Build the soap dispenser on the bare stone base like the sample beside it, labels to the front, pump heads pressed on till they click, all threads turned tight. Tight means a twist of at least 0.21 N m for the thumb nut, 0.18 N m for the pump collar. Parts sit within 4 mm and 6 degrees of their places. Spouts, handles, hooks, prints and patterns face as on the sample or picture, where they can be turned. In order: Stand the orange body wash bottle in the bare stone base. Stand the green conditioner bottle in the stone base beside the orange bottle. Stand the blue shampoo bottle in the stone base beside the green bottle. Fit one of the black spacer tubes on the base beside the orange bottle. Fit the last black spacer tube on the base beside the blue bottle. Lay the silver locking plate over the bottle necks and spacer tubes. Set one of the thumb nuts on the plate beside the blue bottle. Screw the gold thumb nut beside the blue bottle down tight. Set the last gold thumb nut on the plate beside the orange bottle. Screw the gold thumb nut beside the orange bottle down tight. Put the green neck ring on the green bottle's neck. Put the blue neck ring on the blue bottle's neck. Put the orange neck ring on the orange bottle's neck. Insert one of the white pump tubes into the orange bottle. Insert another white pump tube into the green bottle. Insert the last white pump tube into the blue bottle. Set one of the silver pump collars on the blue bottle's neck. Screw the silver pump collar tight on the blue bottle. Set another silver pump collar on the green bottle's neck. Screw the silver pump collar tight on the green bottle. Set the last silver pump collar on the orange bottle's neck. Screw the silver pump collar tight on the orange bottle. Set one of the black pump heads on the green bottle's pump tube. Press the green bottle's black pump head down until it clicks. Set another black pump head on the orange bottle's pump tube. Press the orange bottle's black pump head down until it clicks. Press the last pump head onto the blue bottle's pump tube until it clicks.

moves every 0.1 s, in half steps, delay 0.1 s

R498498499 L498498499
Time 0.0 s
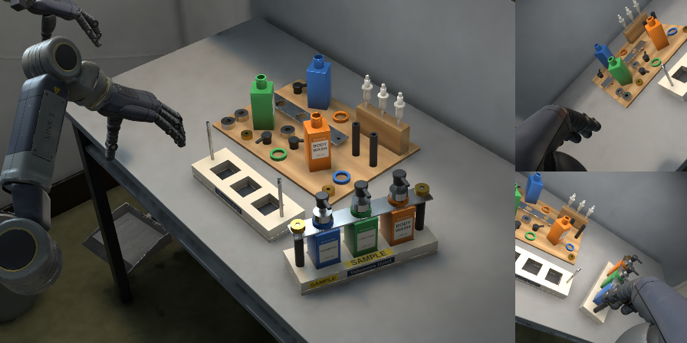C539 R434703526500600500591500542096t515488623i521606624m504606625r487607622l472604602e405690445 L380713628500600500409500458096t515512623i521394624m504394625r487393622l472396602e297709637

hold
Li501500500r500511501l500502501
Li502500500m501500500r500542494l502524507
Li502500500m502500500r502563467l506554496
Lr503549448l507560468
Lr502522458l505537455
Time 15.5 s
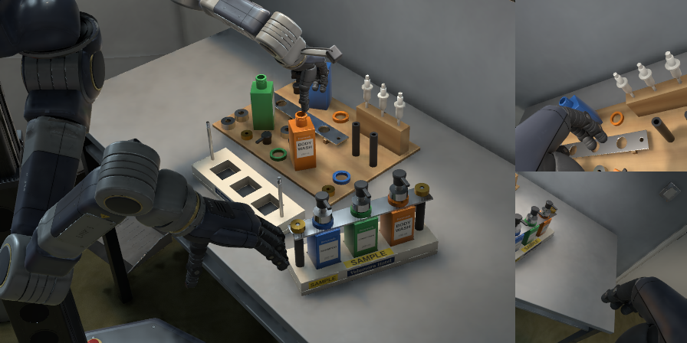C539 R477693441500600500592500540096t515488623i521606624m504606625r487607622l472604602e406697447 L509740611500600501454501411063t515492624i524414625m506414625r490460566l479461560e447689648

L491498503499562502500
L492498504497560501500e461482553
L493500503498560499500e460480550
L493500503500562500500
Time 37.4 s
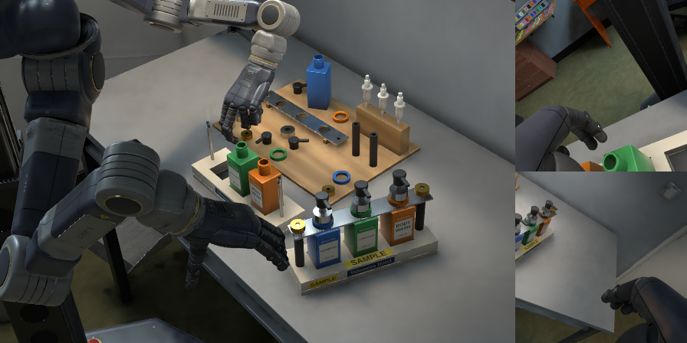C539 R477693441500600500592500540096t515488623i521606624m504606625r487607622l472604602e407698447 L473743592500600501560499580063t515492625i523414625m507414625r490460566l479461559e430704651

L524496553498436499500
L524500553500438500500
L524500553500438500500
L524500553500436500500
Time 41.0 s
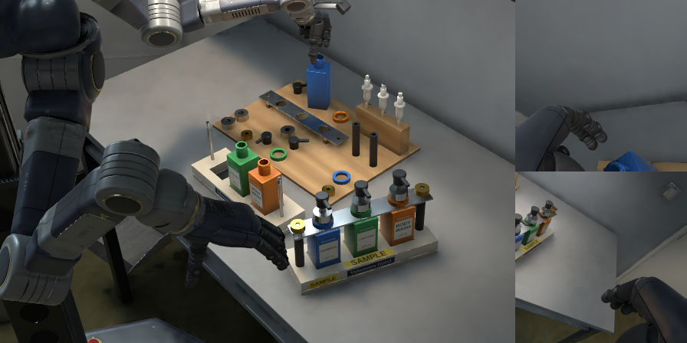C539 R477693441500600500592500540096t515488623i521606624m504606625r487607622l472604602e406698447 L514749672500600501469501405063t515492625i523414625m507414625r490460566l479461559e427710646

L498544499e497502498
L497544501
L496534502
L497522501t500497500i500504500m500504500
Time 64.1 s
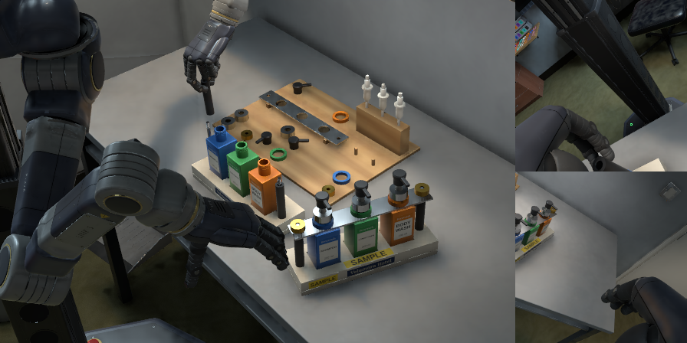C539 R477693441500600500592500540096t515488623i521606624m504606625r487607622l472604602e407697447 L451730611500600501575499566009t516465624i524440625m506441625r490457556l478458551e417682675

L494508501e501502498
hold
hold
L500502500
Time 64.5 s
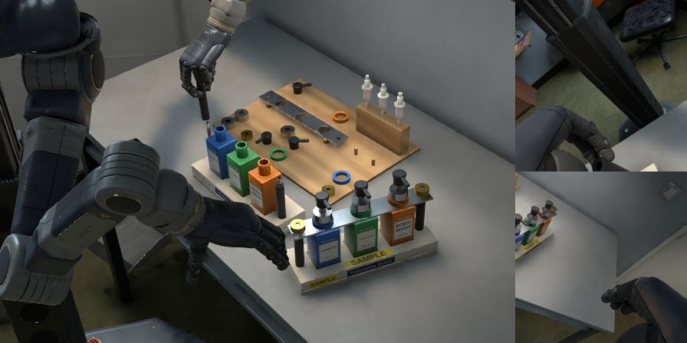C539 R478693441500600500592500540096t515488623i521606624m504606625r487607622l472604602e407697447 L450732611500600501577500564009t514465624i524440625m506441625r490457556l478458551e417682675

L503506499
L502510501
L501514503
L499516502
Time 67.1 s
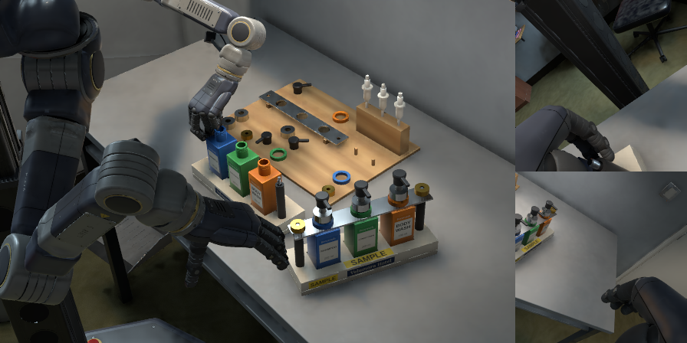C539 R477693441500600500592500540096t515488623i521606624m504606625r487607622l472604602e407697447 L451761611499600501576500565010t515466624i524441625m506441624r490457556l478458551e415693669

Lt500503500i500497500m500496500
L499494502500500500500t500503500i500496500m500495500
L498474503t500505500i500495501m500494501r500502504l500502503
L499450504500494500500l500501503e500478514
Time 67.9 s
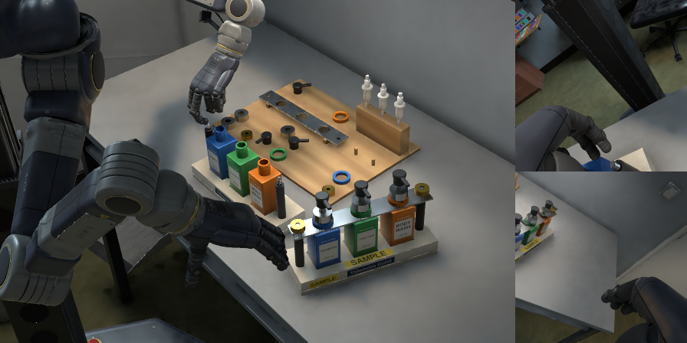C539 R477693441500600500592500540096t515488623i521606624m504606625r487607622l472604602e407697447 L455746614499600501562500579043t514482624i524423625m506424625r490459563l479460556e410689674

L533508530500438500500t501502500m500498500r500500502e453512504
L534518531501438498500r500500502l500500502e453514501
L534520531501436498500e453518497
L533520530501436498500r500501501e454520492
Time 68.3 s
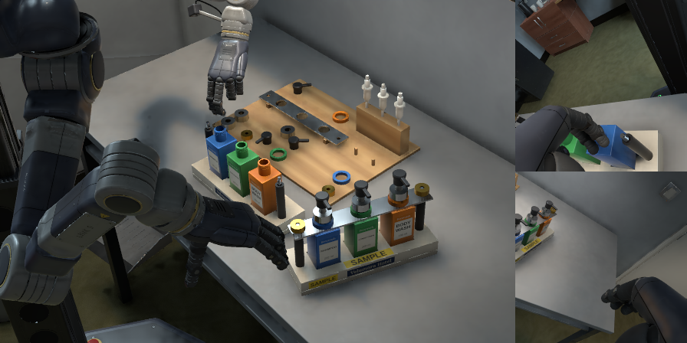C539 R477693441500600500592500540096t515488623i521606624m504606625r487607622l472604602e407698447 L462748621499600501518500598050t515486624i524421626m507420625r490459565l478460558e400692674

L533522530501438498500e458520490
L533522530501438498500l501501501e462522488
L533520530501438498500e463522487
L533520530499438497500e467520484
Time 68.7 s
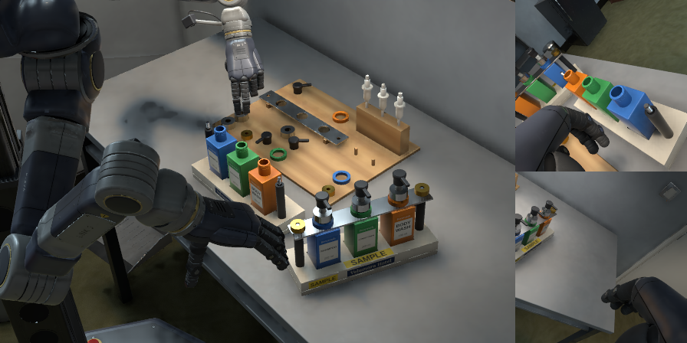C539 R477693441500600500592500540096t515488623i521606624m504606625r487607622l472604602e407698447 L470752627499600501470499595050t515486624i524421626m506420625r490460566l478461559e392697672

L533522530501438498500
L533522530501438498500
L534520528501436498500
L534520528500436500500
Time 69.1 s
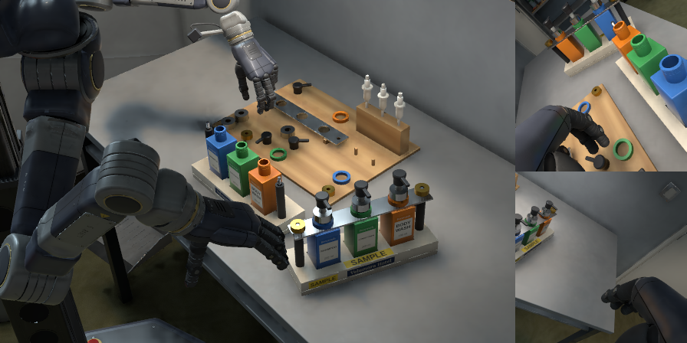C539 R477693441500600500592500540096t515488623i521606624m504606625r487607622l472604602e407697447 L477757633499600500434499575050t515486624i524421626m506420625r490460566l479461559e387700669

L533520530500438500500
L534520531501438498500
L536520530501436498500
L534520528501436498500
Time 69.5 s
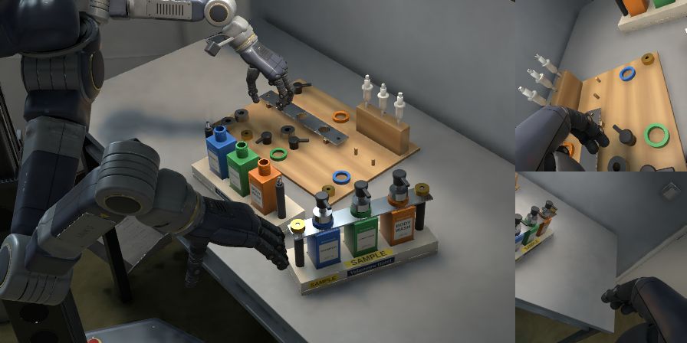C539 R477693441500600500592500540096t515488623i521606624m504606625r487607622l472604602e407697447 L485762640499600500406499535050t515486624i524421626m506420625r490460566l479461559e386706663

L533520530501438498500
L533522530500436500500
L533522530500436500500e536534452
L533522530502436501500e543524462
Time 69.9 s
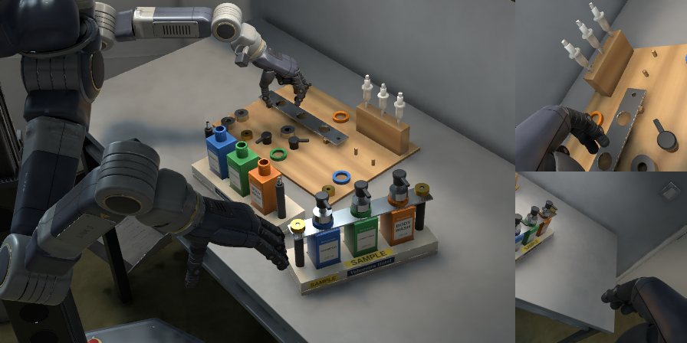C539 R477693441500600500592500540096t515488623i521606624m504606625r487607622l472604602e407697447 L493766646500600499401500487050t515486624i524421626m506420625r490460566l479461559e389716652

L533524530503436499500e551516469
L531528526501440498500
L521534519500458500500
L510536510500478500500
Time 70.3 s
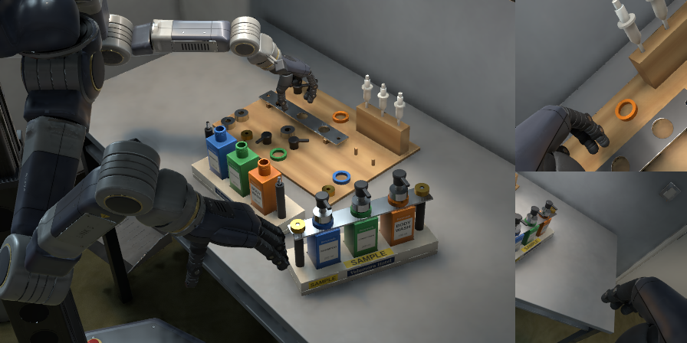C539 R477693441500600500592500540096t515488623i521606624m504606625r487607622l472604602e407697447 L501772653500600500417500444050t515486624i524421626m506420625r490460566l479461559e400720645

L502522504
L499508502
hold
L497498501
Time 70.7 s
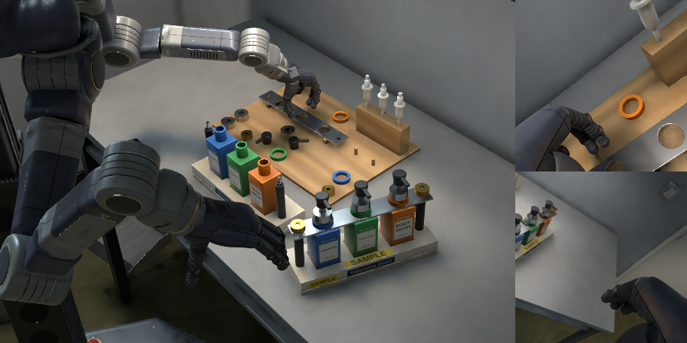C539 R477693441500600500592500540096t515488623i521606624m504606625r487607622l472604602e407697447 L502777654500600499423500436050t515486624i524421626m506420625r490460566l479461559e403720644

L498500499
L498512499502498501500
L498522499
L498524499
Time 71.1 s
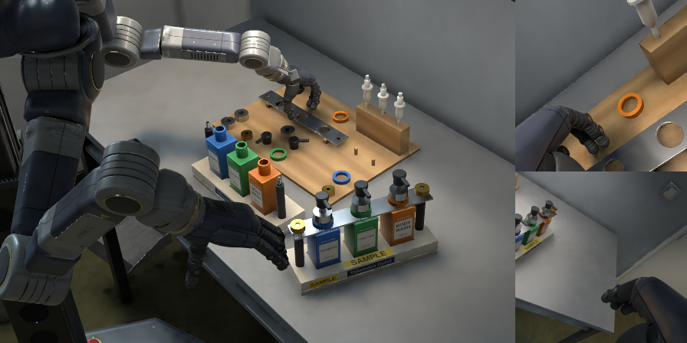C539 R477693441500600500592500540096t515488623i521606624m504606625r487607622l472604602e407697447 L502780654500600500424500435050t515486624i524421626m506420625r490460566l479461559e404720643

L500518500t500496500i500504500m500504500
L499510502t500495500i500505500m500505500
L499502502501498498500t500495500i500505500m500505500
Lt500496500i500506500m500505500
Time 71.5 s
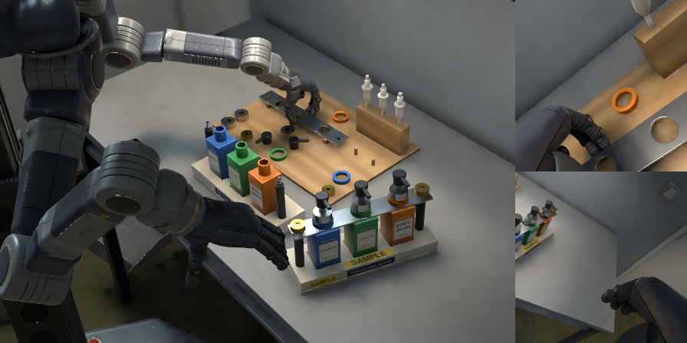C539 R477693441500600500592500540096t515488623i521606624m504606625r487607622l472604602e407697447 L503782654500600500424500435042t515482624i524425626m506424625r490460566l479461559e404720643

L497498501500500500500t500496500i500506500m500505500
Lt500499500i500501500m499500500
Lt500494499i499502499m500501499r500500499l500500499
Lt501489498i499504499m500503499r500500497l500500497
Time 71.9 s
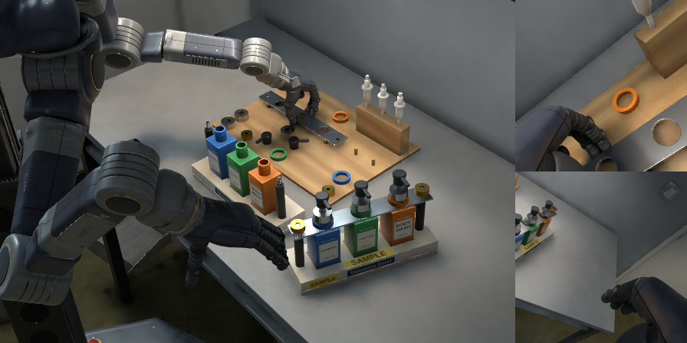C539 R477693441500600500592500540096t515488623i521606624m504606625r487607622l472604602e407697447 L503782654500600501424500435039t515481625i524427626m506426625r490460566l479461559e404720643

Lt501487498i499506499m500505499l501500497
L497494501r500500497
L497474501t501488498i499508499m500506499r500500497l501499498
L497448501l500500498e498494513
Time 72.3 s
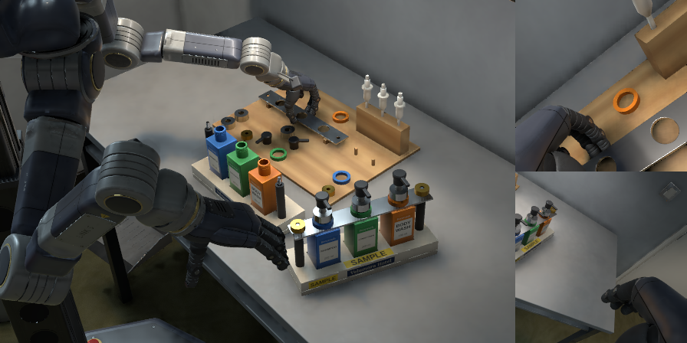C539 R477693441500600500592500540096t515488623i521606624m504606625r487607622l472604602e407697447 L502781654500600501424500435038t515480624i524427626m506427625r490460563l479461556e404720643

L499422502r500500497l500500498e500490522
L497402501500502500500r500500497l500500498e502488521
L496394495500508500500e506486523
L494398491499514502500r500499498l500499498e503484527
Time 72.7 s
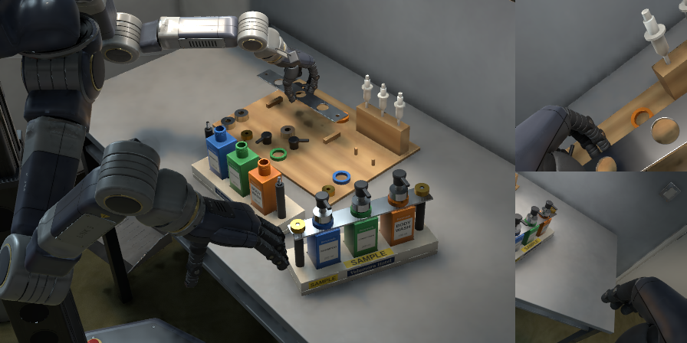C539 R477693441500600500592500540096t515488623i521606624m504606625r487607622l472604602e407697447 L502763653500600501423501436037t515480624i523427626m506427625r490460559l479460553e403719646

L487414476499532502500e492486526
L480432462498550499500e478488524
L476456457498560499500t500488498r500499499l500499499e471490521
L476478457500562500500e472490519
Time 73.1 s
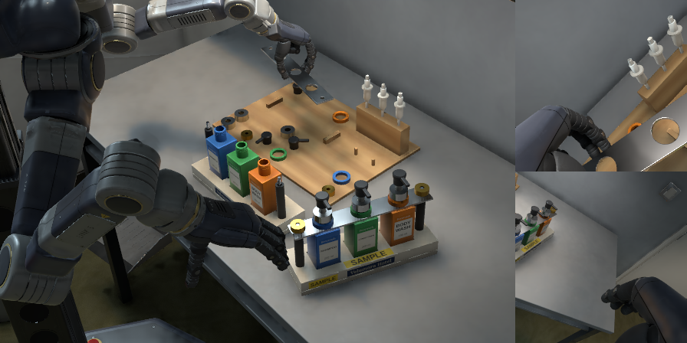C539 R478693441500600500592500540096t515488623i521606624m504606625r487607622l472604602e407697447 L500746647501600500408501460037t515480624i523428626m506427625r490459558l478459552e401716651

L476492457500562500500e475488519
L478496455500562500500r499499499e480486522
L478498455498562499500e486482524
L476498457497562501500
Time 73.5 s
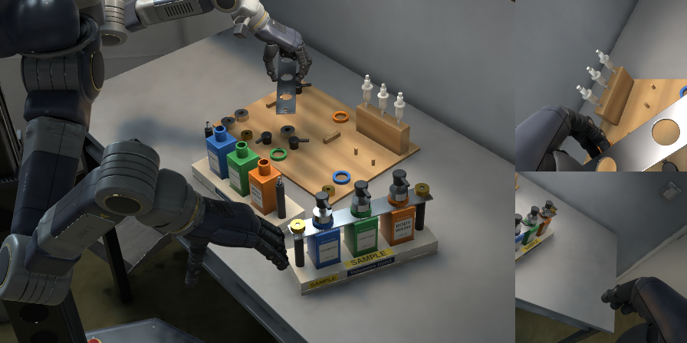C539 R477693441500600500592500540096t515488623i521606624m504606625r487607622l472604602e407697447 L495744637501600501400501507037t515480624i523428626m506427625r490458557l478459551e395713655

L476498457500562500500
L478498455500562500500
L476496454498562499500
L475496456498562499500
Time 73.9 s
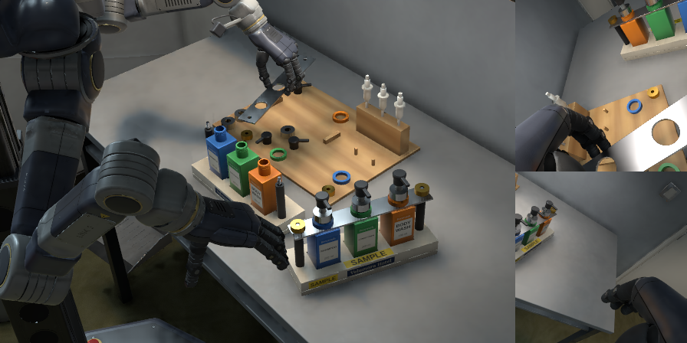C539 R477693441500600500592500540096t515488623i521606624m504606625r487607622l472604602e407697447 L489744626501600500418501557037t515480624i523428626m506427625r490458556l478459551e396708662

L476498454500562500500
L478498455500562500500
L478498455499562502500
L476496457499562502500e545478512
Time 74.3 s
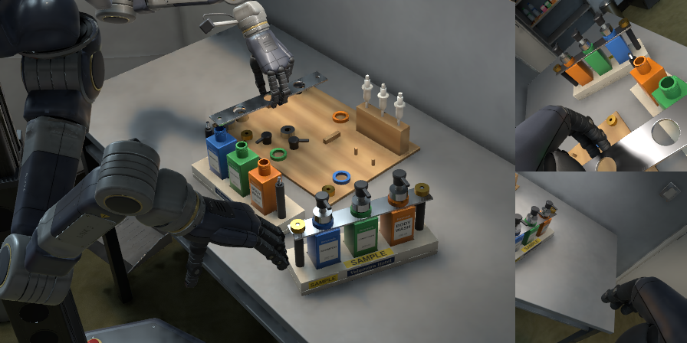C539 R477693441500600500592500540096t515488623i521606624m504606625r487607622l472604602e407697447 L485744617501600500448501585037t515480624i523428626m506427625r490458556l478459551e401705664

L476496457500562500500e548478509
L476498454498562499500e550482501
L476498454498562499500e555482494
L476496457500560500500e557482491
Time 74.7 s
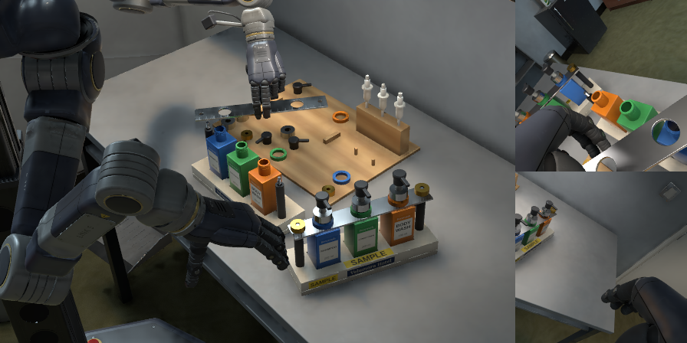C539 R477693441500600500592500540096t515488623i521606624m504606625r487607622l472604602e407697447 L480743605500600499499501600037t515480624i523428626m506427625r490458556l478459551e414700665

L476496457500560500500e561482486
L478498455500562500500e561482482
L476498454500562500500t502487498m499506498r500499499e563482476
L475498456500560500500e562482470
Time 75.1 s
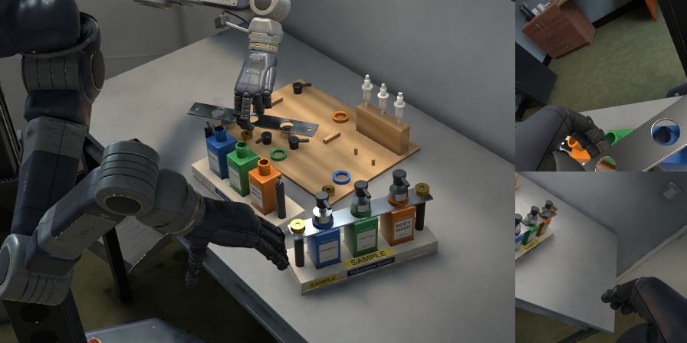C539 R477693441500600500592500540096t515488623i521606624m504606625r487607622l472604602e406697447 L475743595500600499545501589037t515480624i523428626m506427625r490458556l478459551e428696661

L476500457498560499500e560484466
L478504458498558499500e556486461
L482518470500542500500e537494467
L490528486500522500500
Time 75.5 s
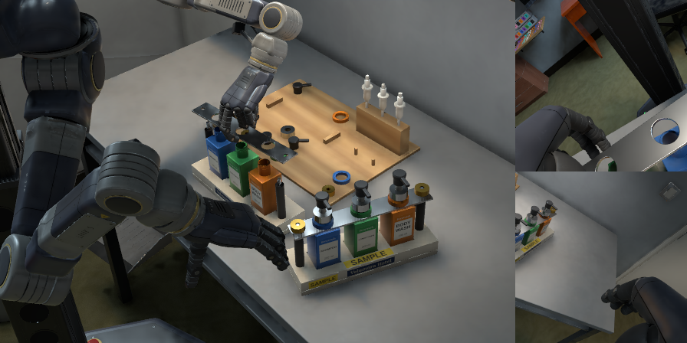C539 R477693441500600500592500540096t515488623i521606624m504606625r487607622l472604602e407697447 L471744587500600499575501566037t515480625i523428626m506427625r490457556l478459551e437693655

L495520497
hold
hold
hold
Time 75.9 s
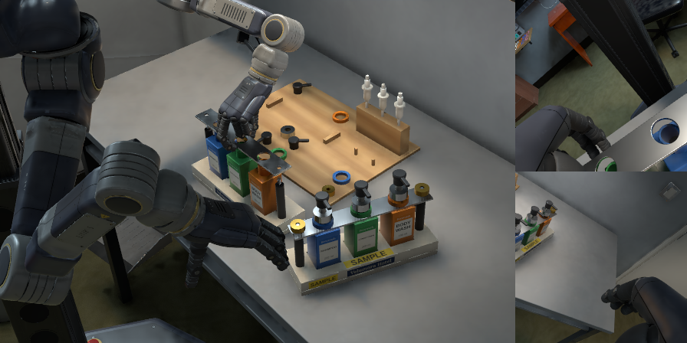C539 R477693441500600500592500540096t515488623i521606624m504606625r487607622l472604602e406697447 L470747586500600499579501562037t515480625i523428626m506427625r490457556l478459551e440694652

L497504501503500499500
L496510502504502501500
L496516502t500487497i500507498
L498518503
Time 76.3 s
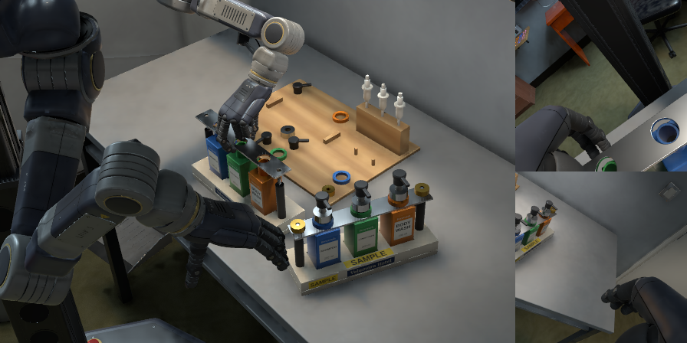C539 R477693441500600500592500540096t515488623i521606624m504606625r487607622l472604602e406697447 L470749586500600501579500561037t515480625i523428626m506428625r490457556l478459551e440694652

L499520502
L499520502
L497518501
L497516501
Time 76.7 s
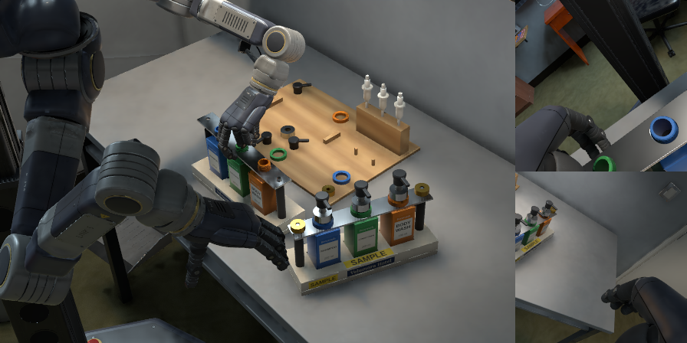C539 R477693441500600500592500540096t515488623i521606624m504606625r487607622l472604602e406697447 L470754586499600501579500561037t515480624i524428625m506427625r490457556l478459551e439696651

L497510501
hold
hold
L498502503501498498500t500494499i500503499m500502499
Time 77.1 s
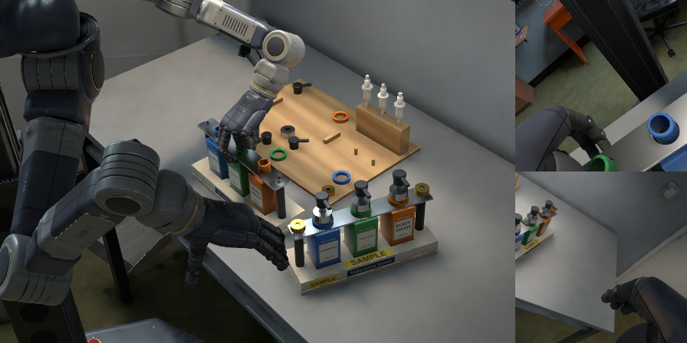C539 R477693441500600500592500540096t515488623i521606624m504606625r487607622l472604602e406697447 L470756586499600501579500561037t515480624i524428625m506428625r490457556l478459551e439696650

Lt500499500i500500501m500500501
L499500502t500501500i500499500m500499500
L499498502500502500500t500503500i500497500m500497500
Lt500504500i500496500m500496500
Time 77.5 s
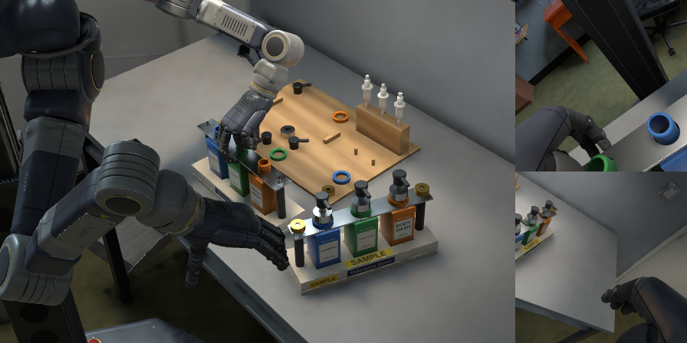C539 R477693441500600500592500540096t515488623i521606624m504606625r487607622l472604602e406697447 L470756586500600501579500562040t515482624i524427626m506426625r490457556l478459551e439696650

L497496501t500504500i500496500
L499474502t500502500i500497500m500497500r500500503l500500502
L500450507500498500500t500494500i500505500m501504500r500503510l501502509e507480515
L511436527500492500500t500495500i499503500m501502500r500502509l501502508e502472526
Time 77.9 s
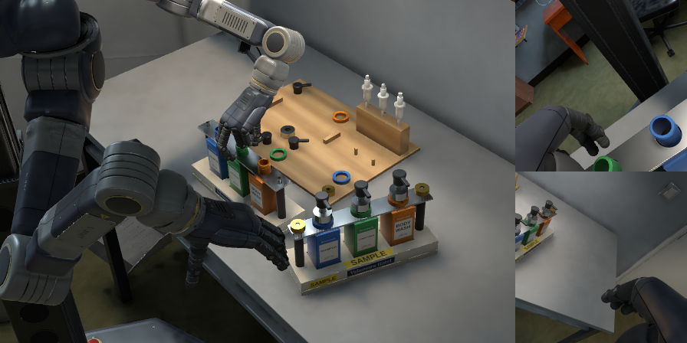C539 R477693441500600500592500540096t515488623i521606624m504606625r487607622l472604602e406697447 L471752586500600501579500561048t515485624i524422625m506422625r490458558l478459552e439696651

L523440550500486500500t501491499i499504499m500503499r500501504l501501503e493474531
L534480570498480499500t500499500i500501500m499500500r500500502l500500501e481486531
L538524582498474499500t500497500i500503500m500502500r500500501e473502525
L532548588500474500500t500501501i500501501m500502501e469510520
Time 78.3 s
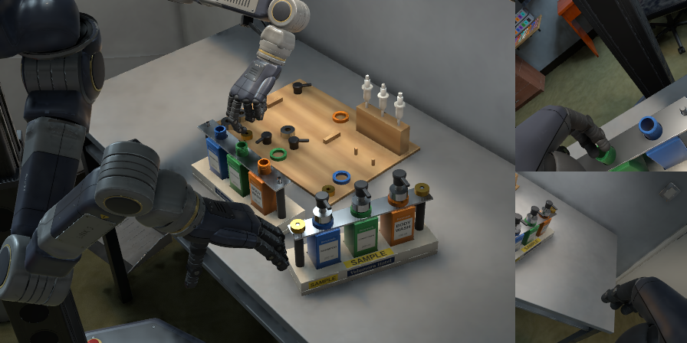C539 R477693441500600500592500540096t515488623i521606624m504606625r487607622l472604602e407697447 L477744598500600500571500571037t515479624i524427625m506425625r490460565l479461559e438691657

L520556587500474500500t500497500i500501500m500501500e466514518
L503560587500474500500t500501500m500501500e456518521
L486558587500474500500e446520521
L471556584500474500500i500499500e436522522
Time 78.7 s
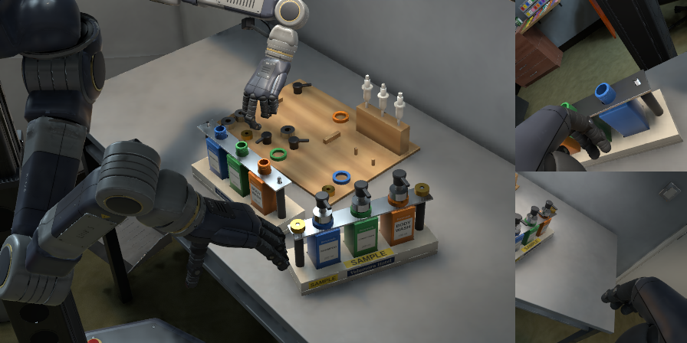C539 R478694441500600500592500540096t515488623i521606624m504606625r487607622l472604602e406698447 L480757617499600500555500584035t515478624i523428625m506427625r490460566l479461559e429694662

L460554582501476498500e431522518
L455556576501476498500e432522514
L458556568500478500500e444520507
L471550546500486500500e470516498
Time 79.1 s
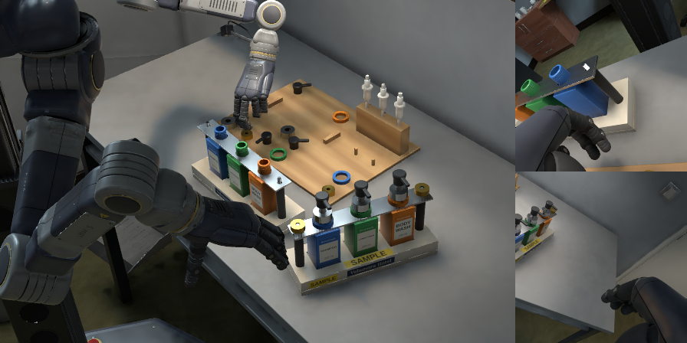C539 R477693441500600500592500540096t515488623i521606624m504606625r487607622l472604602e407698447 L471771636500600500536500593036t515479624i523428625m506428625r490460566l479461559e412700666

L486542520e493512493
L497524505
L498506499500500500500
hold
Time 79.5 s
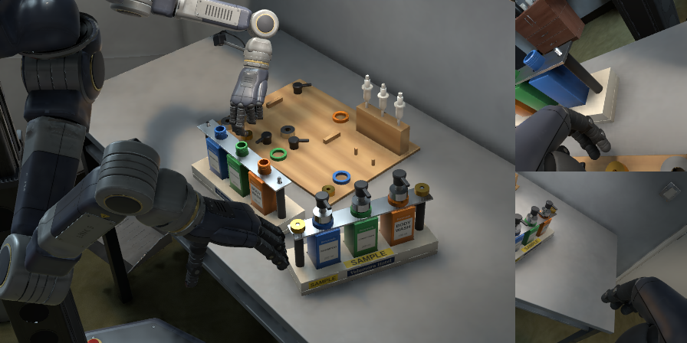C539 R478693441500600500592500540096t515488623i521606624m504606625r487607622l472604602e407698447 L469777639500600500534500594036t515479624i523428625m506428625r490460566l479461559e411702665

L497498501
L499500502500498500500
L499504502500490500500
L500510500501484498500
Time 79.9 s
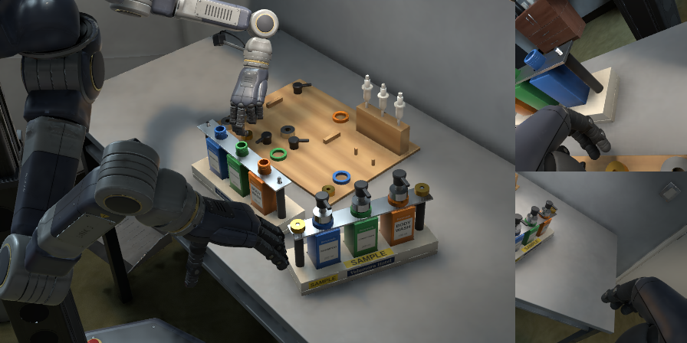C539 R477693441500600500592500540096t515488623i521606624m504606625r487607622l472604602e407697447 L469777639500600500532500595036t515479624i523428625m506428625r490460566l479461559e410702665

L500518500501488498500
L498526499
L498524499
L497518501t500496500i500504500m500504500
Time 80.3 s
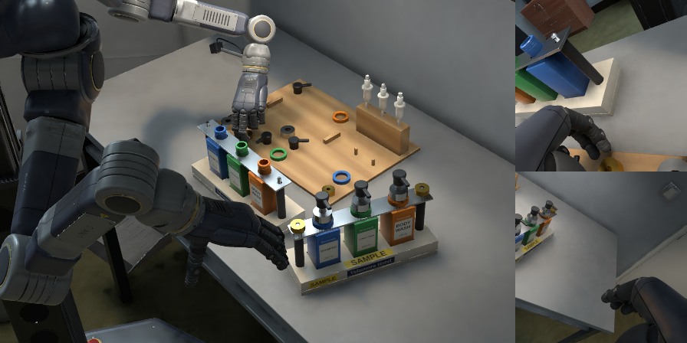C539 R477693441500600500592500540096t515488623i521606624m504606625r487607622l472604602e407698447 L469782639500600500526500597036t515479624i523428625m506428625r490460566l479461559e409704663

L499508502500498500500t500495500i500505500
Lt500495500i500505500m500504500
L497500501t500495500i500505500m500504500
Lt500496500i500505500m500504500
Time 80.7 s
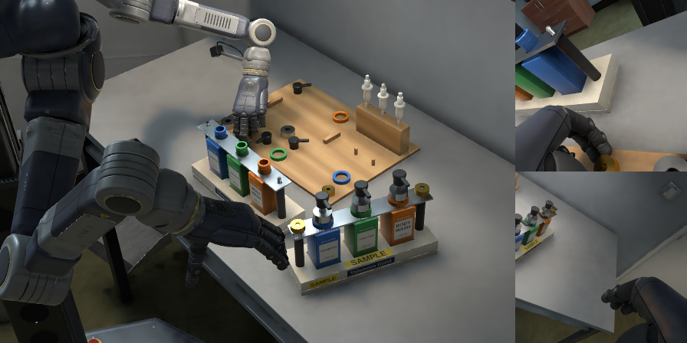C539 R477693441500600500592500540096t515488623i521606624m504606625r487607622l472604602e407698447 L469784639500600500525500597025t515474624i524434625m506433625r490460566l479461559e409705662

L498500499500502500500t500496500i500505500m500504500
Lt500499500i500501500m500504500
Lm500505500
Lt500495499i500503499m500501500
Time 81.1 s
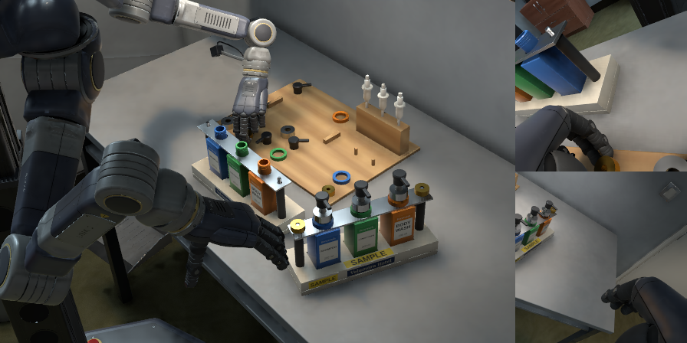C539 R477693441500600500592500540096t515488623i521606624m504606625r487607622l472604602e407698447 L469783639500600500526500597023t515474625i524435626m506437626r490460566l479461559e410705662

L497498501t500488497i499507498m500503498r500500499l500500499
L497478501t501482495i499509498m500505497r500500497l501500497
L497454501t502481494i499510497m500508496
L497430501t502482495r500500497l501499497e486478524
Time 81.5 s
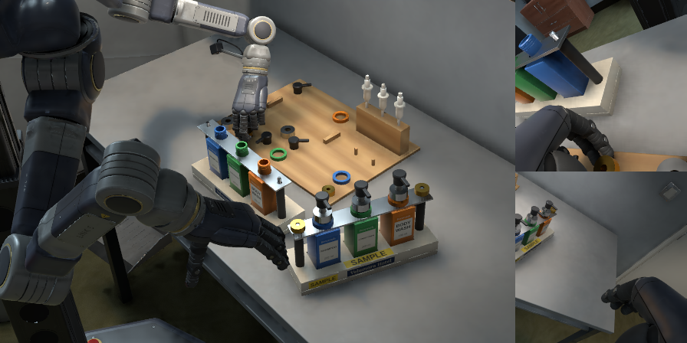C539 R478693441500600500592500540096t515488623i521606624m504606625r487607622l472604602e407698447 L469780639500600500526500597020t515472624i524437626m506436625r490460564l479461557e409704663

L497412498i498510497r500500497e483472527
L487406486500498500500l500500498e478476524
L479410474r500500497l500500498e473484518
L470422459500496500500e470494511
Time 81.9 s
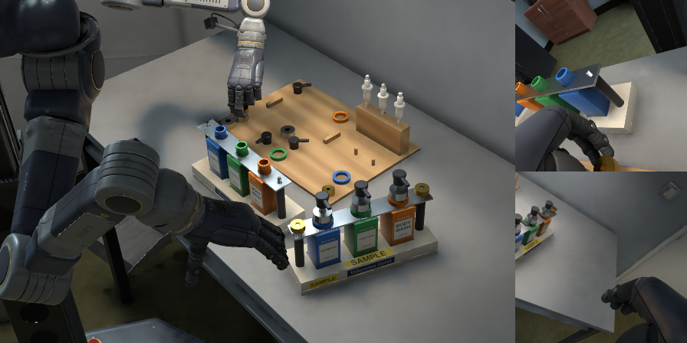C539 R477693441500600500592500540096t515488623i521606624m504606625r487607622l472604602e407697447 L468761637501600501525499597019t515472624i524437626m507437625r490460560l479460555e404700668

L463436445499494502500t503482495r500499497l500499498e465500505
L454450434499494502500
L450460429500494500500
L451468427500494500500r500499499l500499498
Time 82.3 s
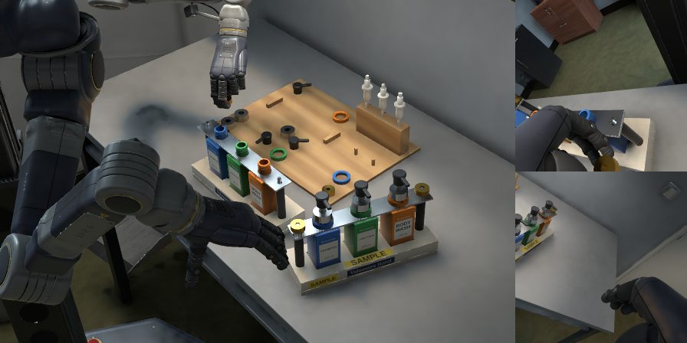C539 R477693441500600500592500540096t515488623i521606624m504606625r487607622l472604602e407697447 L459748624500600501521499598019t515472624i524437626m507437625r490459557l478459552e397699669

L453476431499494502500
L467500453497496501500
L485520480498498499500r499499499
L495518494
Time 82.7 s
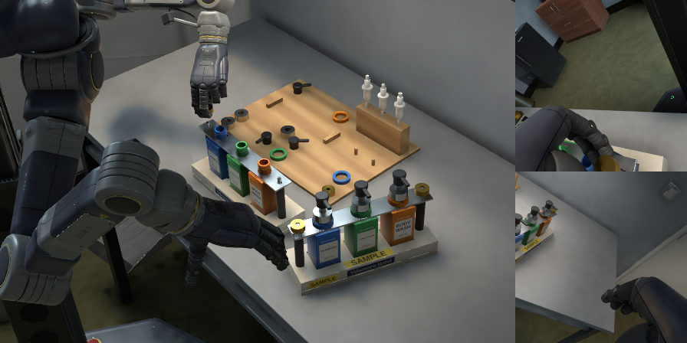C539 R477693441500600500592500540096t515488623i521606624m504606625r487607622l472604602e407697447 L451747611500600500517500599019t515472624i524437626m507437625r490458556l478458551e390704666

hold
hold
hold
L496504502
L498508503e501496503
